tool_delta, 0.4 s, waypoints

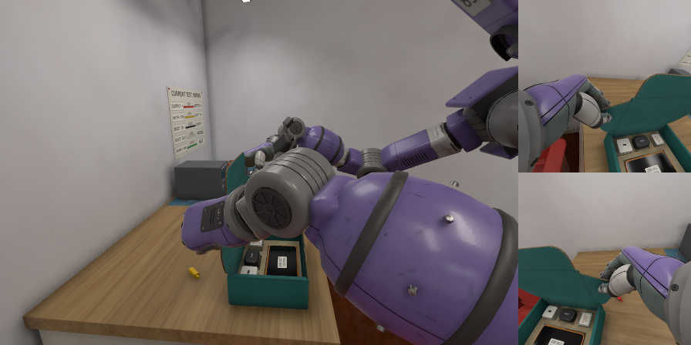R -34 208 679, -13 71 -69, -98 0 19, 0, tips 15 42 125, 23 54 125, 7 55 126, -10 40 62. L -68 208 390, 4 71 70, 100 0 -5, 0, tips 15 -39 123, 25 -51 125, 7 -52 125, -10 -41 62. Base. Camera 375, -1 25 97, 100 2 0

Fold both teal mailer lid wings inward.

R503481504477501523500t503522490i498492497m499488494r500501495 L503520503523500477500t502481492i497511495m498510495r500499495 B500500500
